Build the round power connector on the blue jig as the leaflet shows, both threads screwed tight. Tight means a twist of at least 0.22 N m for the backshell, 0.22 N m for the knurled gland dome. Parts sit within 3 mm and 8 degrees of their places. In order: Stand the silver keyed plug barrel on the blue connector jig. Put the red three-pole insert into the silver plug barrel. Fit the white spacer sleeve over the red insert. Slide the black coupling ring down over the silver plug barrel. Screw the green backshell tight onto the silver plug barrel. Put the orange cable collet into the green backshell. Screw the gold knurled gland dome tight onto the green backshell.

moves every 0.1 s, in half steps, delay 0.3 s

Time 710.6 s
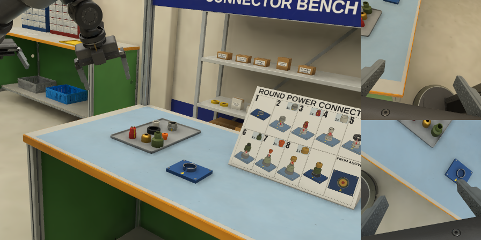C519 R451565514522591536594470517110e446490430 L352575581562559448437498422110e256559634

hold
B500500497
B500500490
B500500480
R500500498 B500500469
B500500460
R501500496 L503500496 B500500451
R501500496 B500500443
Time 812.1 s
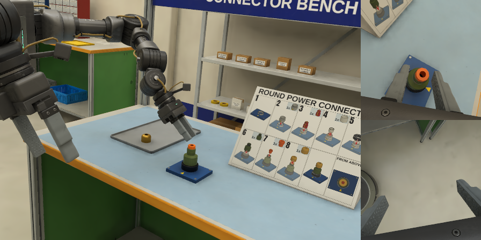C519 R454565383542591501566470430110e381489342 L515608531561575473474487404037e457533607

L416512619477416559500
L416520619483410558510
L416536619490406557500
L418552617496406552503
L424564606502410545500
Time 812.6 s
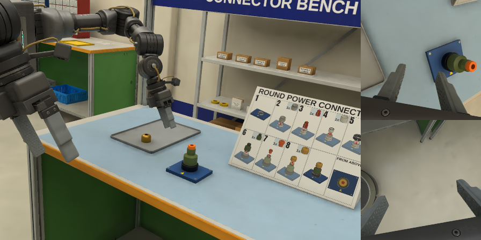C519 R454565383542591501566470431110e380490342 L495611559533593486552470420052e446527620

L437562588505422535500e484524516
L455546560506444525500e493516509
L475526535506466515500e500508502
L488512514503484507500
hold
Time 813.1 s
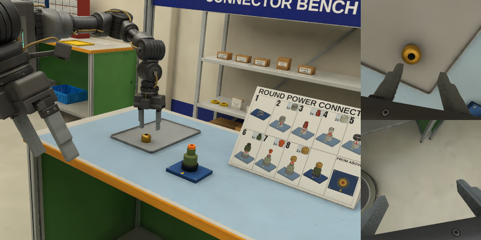C519 R454565384542591501566470431110e380490342 L479623582505600498596495473055e440531626

hold
hold
L500508500
L500518500
L500532500
L502540500
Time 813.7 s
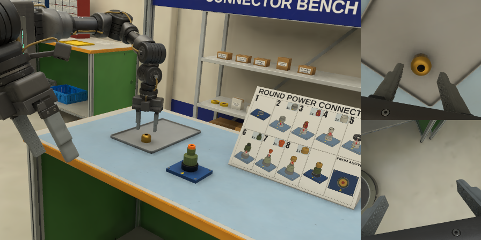C519 R454565383542591501566470431110e380489342 L476626585500600500599500483055e440533627

L500536500
L500526500500500500471
L500512500
hold
hold
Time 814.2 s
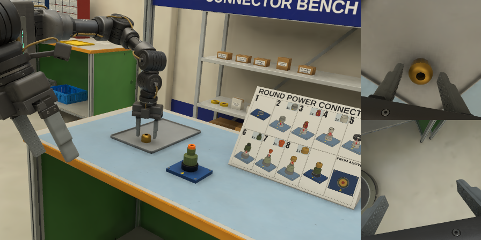C519 R454565383542591501566470431110e380489342 L476634585500600500599500483055e441538626

hold
hold
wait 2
L500486500
L500472498500498500500
L510448485500486500500
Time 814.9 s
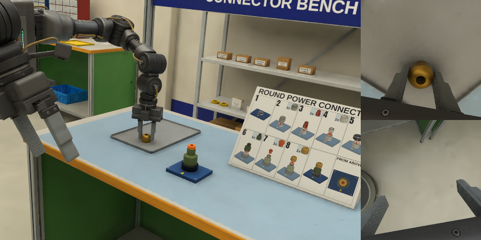C519 R454565383542591501566470431110e380489342 L476635585500600500599500483037e441538626

Re500498500 L521432469500470500500e521458479
L541420437500444500500e548438446
L562420410500422500500e566424421
L575420390500408502500e576424392
L582420379500402502500e572428379
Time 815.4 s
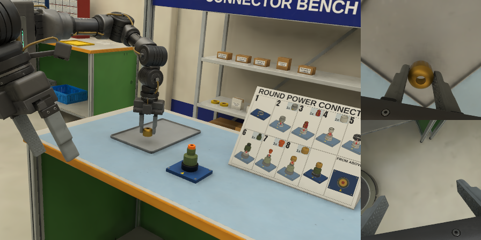C519 R454565384542591501566470431110e380489342 L478626582500600500600500493037e442533624

L585428377500400500500e563438370
L582440379500400498500e554456368
L580464382500402498500e549478362
L580490384500402500500e543506359
L569524401500414500500e534536376
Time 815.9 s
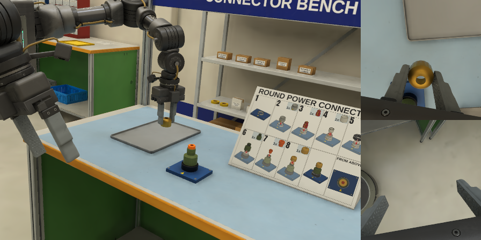C519 R454565383542591501566470430110e381489342 L499605552500600500569500572037e462513591

L554544423500428498500
L533546456500454498500
L515534482498476498500
L502520500
hold
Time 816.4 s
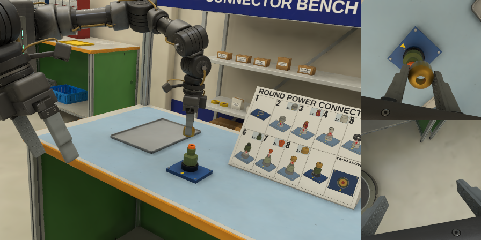C519 R454565383542591501566470430110e381489342 L515605528499600500507500600037e470518565

hold
hold
hold
hold
L500500500
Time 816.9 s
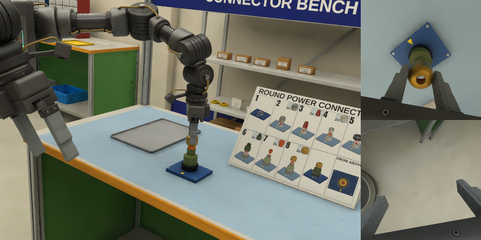C519 R454565384542591501566470431110e381489342 L517610526500600500496500600037e471522562

L500502500
L500506500
L500508500
L500510500
L498512500
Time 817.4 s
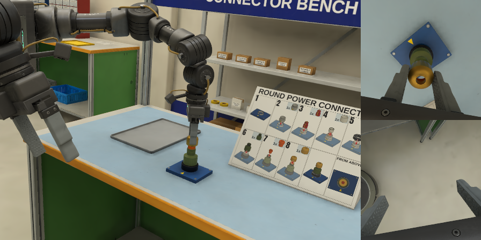C519 R454565383542591501566470431110e380489342 L517611525500600500496500600037e471523561

L498512502
L500510502
L500510500
L500510500
L500506500
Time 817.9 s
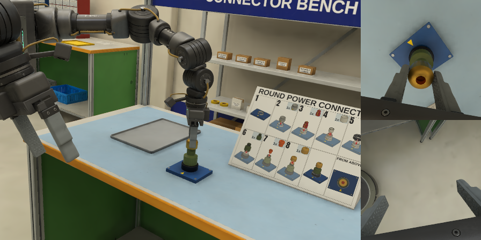C519 R454565383542591501566470431110e381489342 L517614525500600500496500600037e471525561

L500502500
hold
hold
L500500500500524500500
L500500500500552500500
L500500500500586500500e498476488
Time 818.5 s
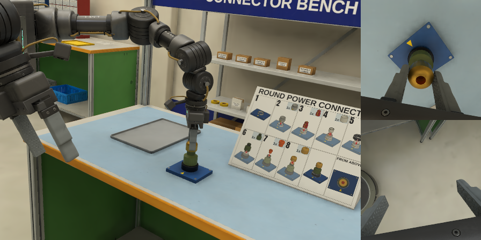C519 R454565383542591501566470431110e381489342 L517615525500600500496500600037e471526561

L500500500500610500500
L500500500500624500500
L500500500502626500500e499488492
L500500500500628500500
L500500500500626500500e500498500
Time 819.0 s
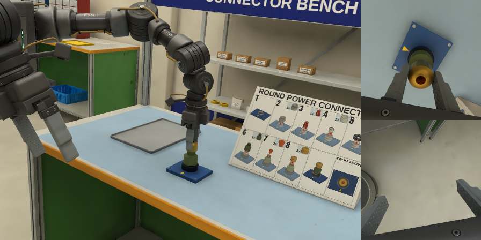C519 R454565383542591501566470431110e380489342 L517615526500600500558500582037e471521559

L500500500500628500500e502508502
L500500500500628500500
L500502500500628500500e500500502
L500500500500626500500e500502500
L500500500500626500500e500502502
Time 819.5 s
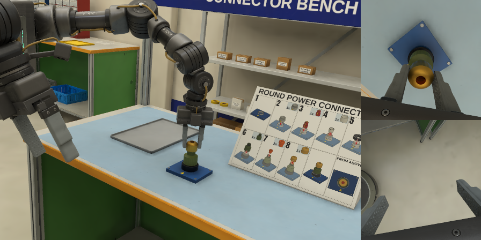C519 R454565383542591501566470431110e381489342 L517615526500600500600500494037e471520559

L500500500500626500500e500500502
L500500500500626500500e500502502
L500500500500626500500e500500500
L500500500500628500500e500500502
L498500500500628500500e500498500
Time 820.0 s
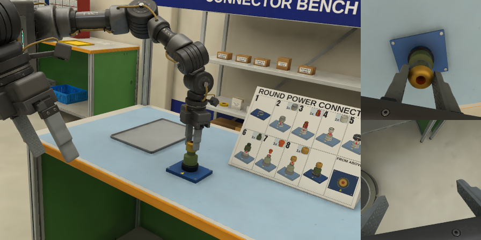C519 R454565383542591501566470431110e380489342 L518615525500600500528500404037e471520558

L498500500500626500500e500498500
L498500500500626500500e500500500
L498500500500626500500e500502500
L498500500500628500500e500502500
L498500500500628502500e500500498
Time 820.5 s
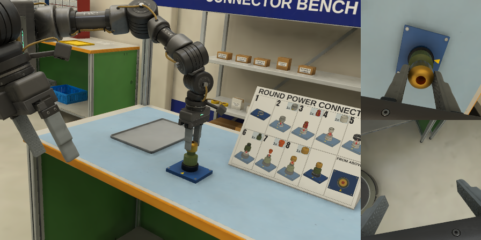C519 R454565383542591501566470430110e381489342 L518616525500600500434500425037e471520558

L500500500500624502500e500500498
L500500500500604502500
L498500500500580500500
L498500500500546500500
hold
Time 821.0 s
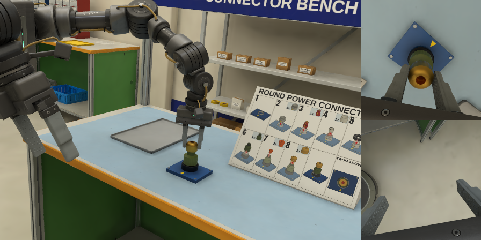C519 R454565383542591501566470431110e380489342 L517616525500600500407500536037e471520558

hold
hold
L500502500500498500511
L500502500500494500500
L500500500500480500500
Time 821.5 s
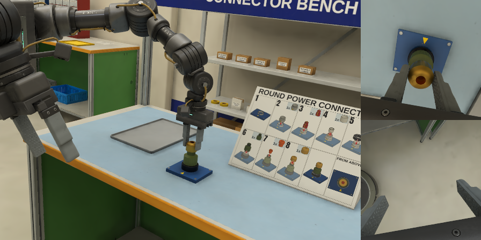C519 R454565383542591501566470431110e380489342 L517616525500600500420500560037e470518558

L500498502500464500500
L500500502500434500500
L500500502500406500500
L500500500500388500500
L500500500500386500500
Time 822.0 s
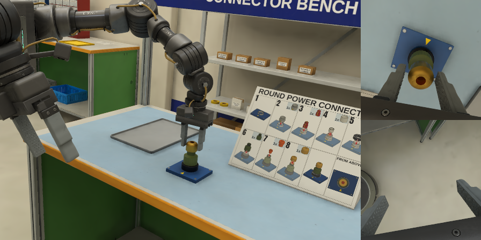C519 R454565383542591501566470430110e380489342 L517616525500600500410500545048e471519558

L500500500500384500500
L500500500500384500500
L500500502500384500500e501512506
L500500502500384500500e500502502
L500500500500386500500e500498500
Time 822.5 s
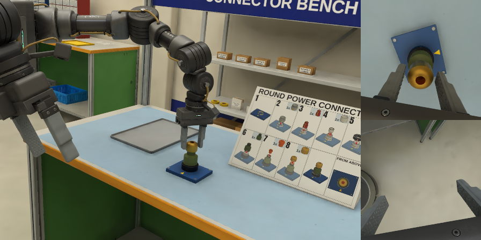C519 R454565383542591501566470430110e380489342 L517616525500600500419500441048e471527561

L498500498500386500500e500502500
L500500500500386500500e500500500
L500500500500384500500e500500500
L500500500500384500500e500498500
L500500500500384500500e500496500
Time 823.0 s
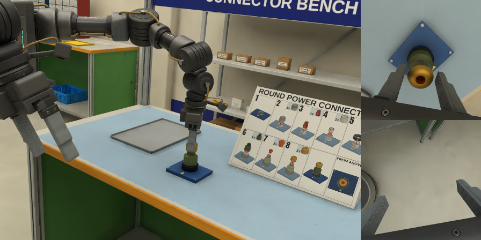C519 R454565383542591501566470430110e380489342 L517616525500600500507500400048e471527561

L500500502500384500500
L500498500500384500500e500502500
L498500500500384500500e500496500
L500500500500384500500e500496500
L500500500500384500500e500504498
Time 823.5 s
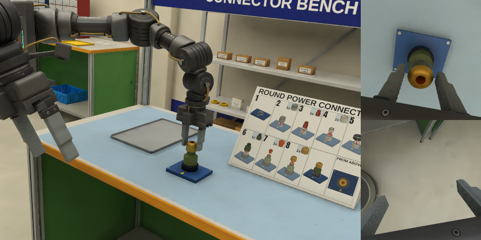C519 R454565383542591501566470431110e381489342 L517616525500600500584500446048e471527561

L500500502500384500500e500498500
L500500500500386500500e500496498
L500500502500386500500e500500500
L498500500500390500500e500500500
L500500500500398500478
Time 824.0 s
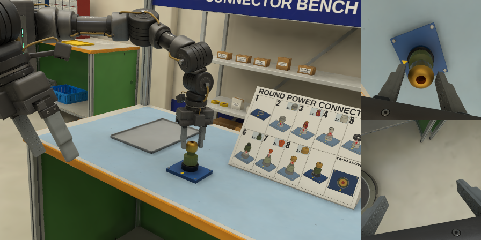C519 R454565383542591501566470431110e381489342 L518616526500600500590499544048e471527561

L500498500500430500500e500498500
L500500500500460500500
Le500492500
L498500500500506502500
L498500500498540502500
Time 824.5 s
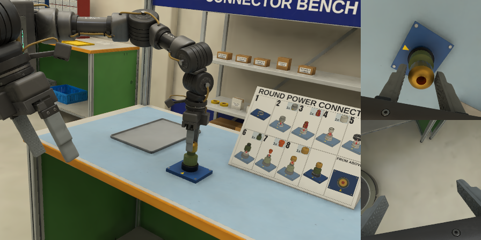C519 R454565383542591501566470430110e380489342 L518616526500600501530499595039e471527561

L500500500498574500500
L500500500500600500500
L500500500500610500500
L500500500500614500500
L500500500500614500500
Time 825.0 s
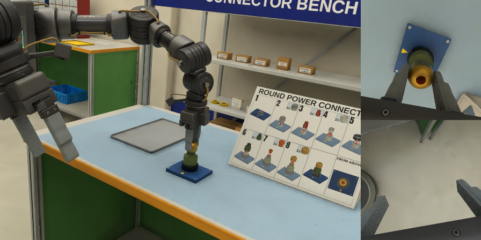C519 R454565383542591501566470431110e381489342 L517616526500600500558500581037e471525560

L500500500500614500500e499488494
L500500500500614500500e500498500
L500500500500616500500
L500500500500614500500e500500500
L500500500500616500500e500502500
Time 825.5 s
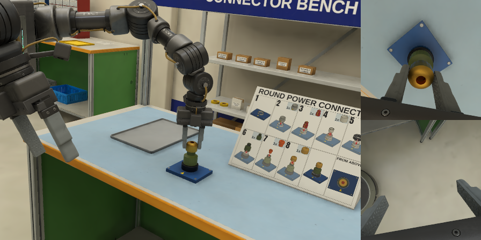C519 R454565383542591501566470430110e381489342 L517616525501600500599499484037e471521559

L500500500500616500500e500502498
L500500500500616500500e500500498
L500500500500616500500e500500498
L500500500500616500500e500500500
L500500500500614500500e500502500
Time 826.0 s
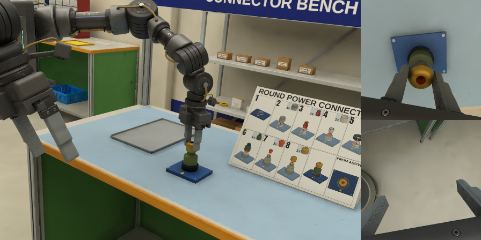C519 R454565383542591501566470431110e380489342 L518616525500600500547500412037e471520559

L500500500500616500500e500500500
L500500500500614500500e500500502
L500500500500616500500e500500500
L500500500500616500500e500502502
L500500500500618500500e500502502
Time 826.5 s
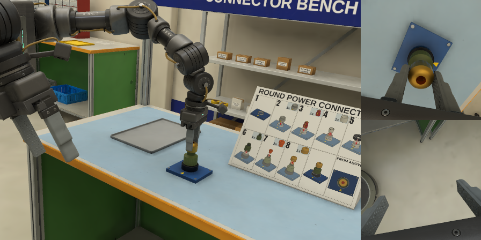C519 R454565383542591501566470431110e380489342 L517616525500600500450500414037e471520559

L500500500500616500500e500500502
L500500500500614500500e500500500
L500500500500614500500
L500500500500598500500
L500500500500578500500
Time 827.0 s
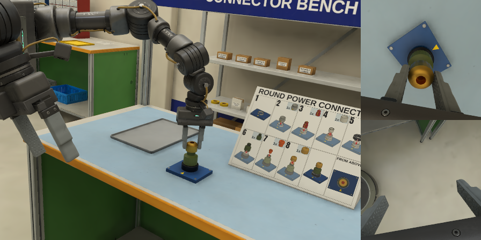C519 R454565383542591501566470430110e380489342 L517616525499600500400499498037e471521558

L500500500500544500500
hold
hold
hold
L500500500500498498511
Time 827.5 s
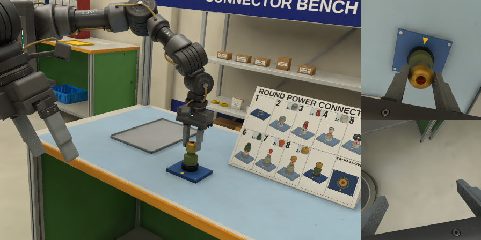C519 R454565383542591501566470431110e381489342 L517616525499600500420499560037e470518556

L500500500500494498500
L500500500500482500500
L500500500498464500500
L500500500498432500500
L500500502500404500500
L500500500500390500500
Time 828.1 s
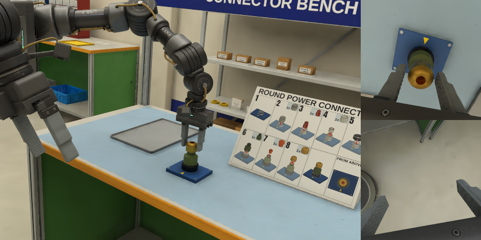C519 R454565383542591501566470430110e380489342 L517616525500600501417500555048e470518557

L500500500500386500500
L500500500500384500500
L498500500500386500500
L498500500500386500500
L500500502500386500500e500508502
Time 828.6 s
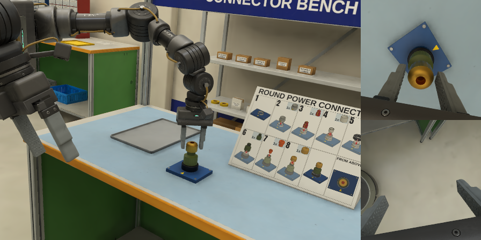C519 R454565383542591501566470430110e380489342 L518616525500600500402500478048e471523560

L500500502500384500500e500500500
L500498500500384500500e500498500
L500498498500384500500e500502498
L498504500500386500500e500498498
L500500500500384500500e500494500
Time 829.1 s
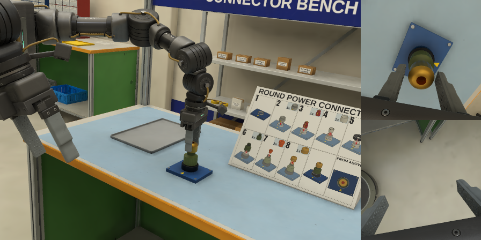C519 R454565383542591501566470431110e380489342 L517616526500600500467500405048e471527561

L500500502500384500500
L498502502500384500500e500502500
L500498500500386500500e500492500
L500498500500384500500
L500500500500384500500e500502500
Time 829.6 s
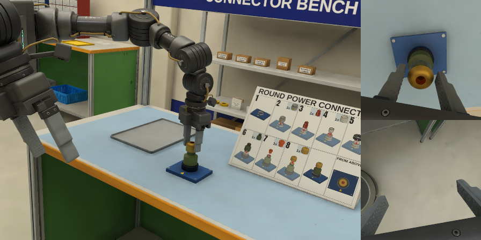C519 R454565383542591501566470431110e381489342 L517616525500600500571500430048e471528561

L502498500500384500500e500496498
L500500500500384500500e500494498
L498500500500386500500e500500498
L498500500500386500500e500498500
L500500500500390500500
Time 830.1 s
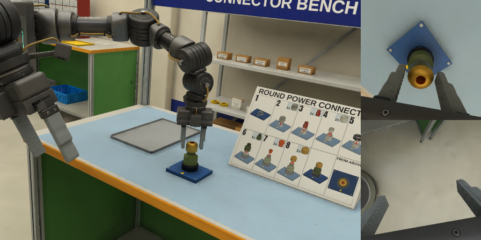C519 R454565383542591501566470430110e380489342 L518616526500600500597500525048e471527561

L500500500498400500478e500500502
L500500500498428500500
L500498502500458500500
hold
L500500500500506500500
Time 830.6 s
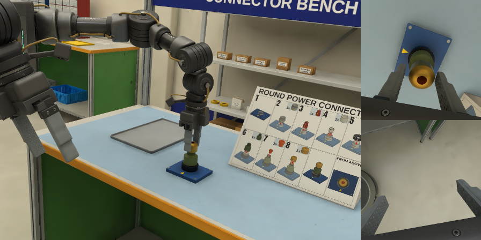C519 R454565383542591501566470430110e381489342 L517616525500600500537500593048e471527561

L500500500500540500500
L500500500500574500500
L500500500500600500500e497472490
L500500500500612500500
L500500500502614500500
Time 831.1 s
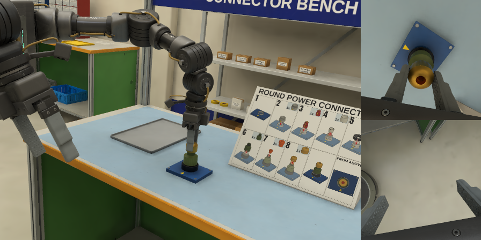C519 R454565383542591501566470431110e381489342 L517616525500600500536500593037e471527561

L500500500502614498500
L500500500500616500500e499486496
L500500500500614500500e500498500
L500500500500616500500e500500502
L500500500500614500500e500500502
